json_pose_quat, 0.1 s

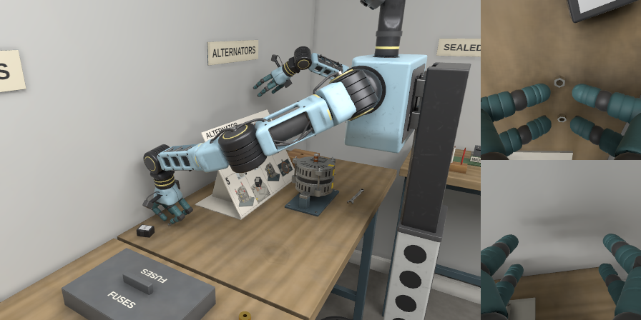R 586 -300 330, 78 -9 -61, -11 -99 0, 87, tips 19 -52 131, 19 52 131, -19 52 131, -19 -52 131. L 555 342 7, 0 -17 -99, 100 -1 0, 18, tips 19 17 109, 19 -17 109, -19 -17 109, -19 17 109. Base. Camera -151 1065 565, 50 -79 -34, -85 -53 0
{"right": {"position": [0.586, -0.300, 0.330], "rotation": [0.025, 0.897, -0.051, 0.439], "gripper": 0.087, "thumb": [0.019, -0.052, 0.131], "index": [0.019, 0.052, 0.131], "middle": [-0.019, 0.052, 0.131], "ring": [-0.019, -0.052, 0.131]}, "left": {"position": [0.555, 0.342, 0.007], "rotation": [0.060, 0.710, 0.699, -0.061], "gripper": 0.018, "thumb": [0.019, 0.017, 0.109], "index": [0.019, -0.017, 0.109], "middle": [-0.019, -0.017, 0.109], "ring": [-0.019, 0.017, 0.109]}, "base": [0.000, 0.000, 0.000]}

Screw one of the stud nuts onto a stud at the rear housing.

{"left": {"position": [0.554, 0.341, -0.003], "rotation": [0.059, 0.709, 0.700, -0.060], "thumb": [0.019, 0.018, 0.109], "index": [0.019, -0.017, 0.110], "middle": [-0.019, -0.017, 0.110], "ring": [-0.019, 0.017, 0.110]}}
